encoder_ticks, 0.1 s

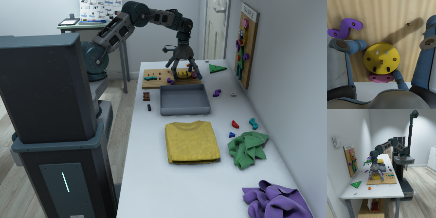R joints 13 42 53 64 0 63 -7, 517 -444 34, 0 0 -100, 69 -73 0, 96, tips 0 -58 157, 118 0 143, 0 58 158, -116 0 144. Torso joints 509. Base. Camera -801 -298 644, 84 -2 -54, -4 -100 -3
2192,2521,2647,2775,2043,2769,1967,96,0,-58,157,118,0,143,0,58,158,-116,0,144,509,0,0,2048

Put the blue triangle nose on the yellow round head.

2195,2517,2631,2771,2043,2788,1968,97,0,-58,157,124,0,138,0,58,158,-123,0,139,509,0,0,2048
